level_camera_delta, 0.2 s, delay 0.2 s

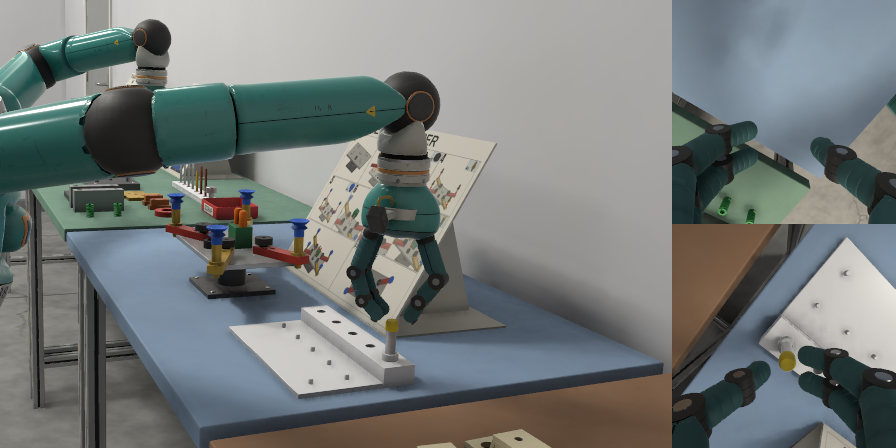R 82 280 956, 0 100 1, -93 0 38, 21, tips 0 -19 145, 12 19 146, -12 19 146. L -353 212 1671, 0 100 0, -57 0 -82, 41, tips 0 30 145, 12 -29 146, -12 -29 146. Base. Camera 1217, 1 19 98, 100 -5 0

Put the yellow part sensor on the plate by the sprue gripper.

R500514500500500500493t500506499i500496499m500496499 L500500500500500500499t500500500i500500500m500501500 B500500500
